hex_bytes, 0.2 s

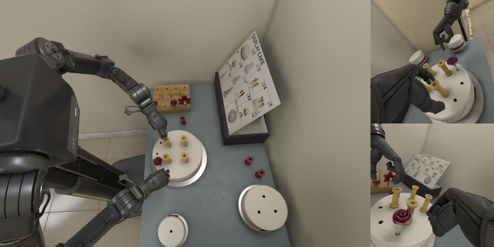R -150 756 171, 11 87 49, 88 -32 36, 0, tips 18 37 68, 15 41 105, 5 37 62, -8 34 56, -19 32 50. L -177 747 346, -2 99 -12, -70 7 71, 50, tips 13 -8 105, 20 -70 105, 5 -71 105, -8 -34 56, -18 -33 50. Base. Camera 953, -6 89 46, 100 7 0

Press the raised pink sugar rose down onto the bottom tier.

94B7C18818787C2707FFF8008008008008008008008008008008008008008008006F091381584A82563F602800800800800800800800800800800800800800800800800800800
